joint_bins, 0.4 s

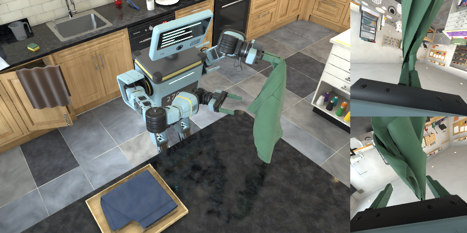R joints 111 16 -98 125 0 -86 -70, 459 64 1285, 92 38 10, -40 90 16, 88. L joints 139 -2 -87 46 -140 98 63, 592 125 1585, 79 58 -20, -59 81 1, 3. Torso joints 512. Base. Camera 1164 -764 2229, -60 40 -69, 59 81 -4

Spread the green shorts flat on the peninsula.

128 128 129 121 129 135 128 121 128 128 128 128 128 128 128 1 128 128 128 128
